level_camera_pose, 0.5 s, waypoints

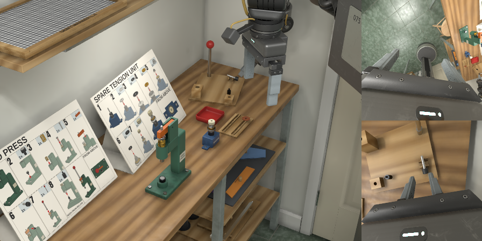R 269 1124 2140, -50 86 12, 29 3 96, 34. L 168 571 1024, 0 100 0, -29 0 96, 110. Camera 1189, 0 54 84, 100 0 0
R567781785450586512529503596034 L542643506500600500471500596110

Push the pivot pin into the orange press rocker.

R568783787450586513527500596034
